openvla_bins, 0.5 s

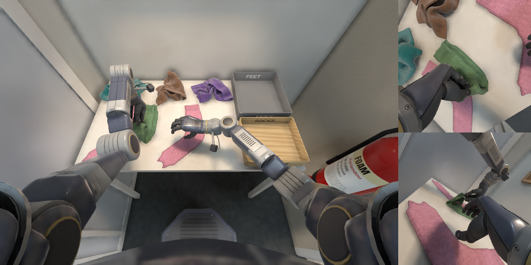R -89 7 753, -56 34 76, -80 -45 -40, 50, tips 15 14 125, 21 79 126, 4 79 125, -13 80 122, -27 82 110. L -284 -49 769, -11 95 28, -11 26 -96, 0, tips 15 -37 126, 22 -51 126, 4 -52 126, -12 -47 122, -27 -49 109. Base. Head 0 58. Camera 1508, 0 -53 -85

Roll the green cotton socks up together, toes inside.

128 128 128 128 128 128 133 128 128 128 128 128 128 128 128 128 128 128 128 128 128 128 126 140 128 125 130 130 0 128 128 128 128 128 128 128 128 128 128 128 128 128 128 128 128 128 128 128 128
